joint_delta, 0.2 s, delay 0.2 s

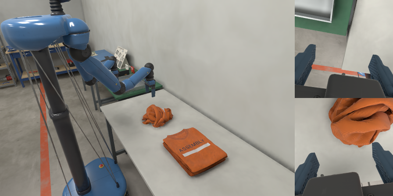R joints -19 30 78 0 -108 19, 578 -49 236, 0 0 -100, 0 -100 0, 94. L joints 30 10 104 0 -114 -30, 434 415 217, 0 0 -100, 0 -100 0, 94. Torso joints 830. Base. Camera -55 -1251 902, 40 79 -46, 88 -47 -5

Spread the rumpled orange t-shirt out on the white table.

R504480527503494497497 L497498504499498502500 B500500500
